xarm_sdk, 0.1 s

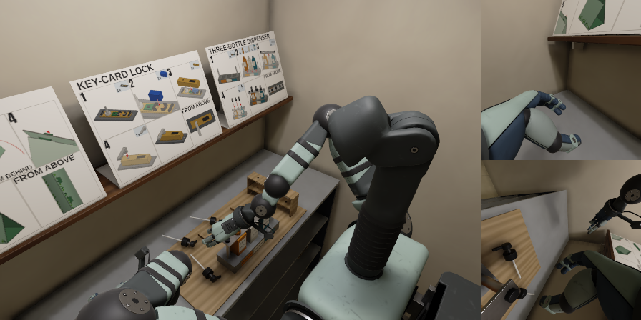R 453 39 190, 64 -8 -76, 11 99 -1, 52, tips 13 7 104, 20 72 106, 5 72 105, -8 34 56. L 494 350 223, 75 -17 -64, -21 -98 2, 47, tips 12 -9 104, 20 -69 105, 6 -69 105, -8 -34 55. Base. Camera -2 406 866, 57 -60 -56, -73 -68 -1
right.set_servo_cartesian([452.9, 39.1, 189.6, -179.1, 40.1, 174.0])
right.set_gripper_position(545)
right.move_thumb(12.6, 7.3, 104.3)
right.move_index(19.9, 71.6, 105.6)
right.move_middle(5.1, 71.6, 105.3)
right.move_ring(-8.0, 33.7, 55.6)
left.set_servo_cartesian([494.5, 349.8, 223.0, 178.3, -50.4, -10.6])
left.set_gripper_position(494)
left.move_thumb(12.2, -9.2, 104.3)
left.move_index(19.6, -68.7, 105.4)
left.move_middle(5.7, -68.6, 105.3)
left.move_ring(-8.3, -34.0, 55.5)
base.move(0.0, 0.0, 0.0)

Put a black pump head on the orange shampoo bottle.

right.set_servo_cartesian([452.3, 34.0, 190.0, -179.3, 40.1, 173.8])
right.set_gripper_position(547)
right.move_thumb(12.7, 7.0, 104.3)
right.move_index(20.0, 71.4, 105.6)
right.move_middle(5.1, 71.4, 105.8)
right.move_ring(-8.0, 33.6, 54.9)
left.set_servo_cartesian([494.8, 345.2, 225.5, 178.7, -50.4, -11.0])
left.set_gripper_position(499)
left.move_thumb(12.2, -9.3, 104.4)
left.move_index(19.6, -68.8, 105.4)
left.move_ring(-8.3, -34.0, 54.9)
base.move(-2.2, 21.8, 2.8)
